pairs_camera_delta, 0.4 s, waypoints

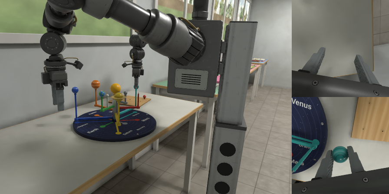R -62 -68 1446, -4 96 26, 4 -26 96, 31. L -306 25 784, -3 97 26, 54 23 -81, 65. Base. Camera 469, 3 -96 -26

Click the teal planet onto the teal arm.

R: position x=+3 y=-43 z=-88 rotation rx=+0.0 ry=-1.3 rz=-0.5 grip=-11 | L: position x=+0 y=+0 z=+0 | base forward=+0 left=+0 turn_left=+0.0
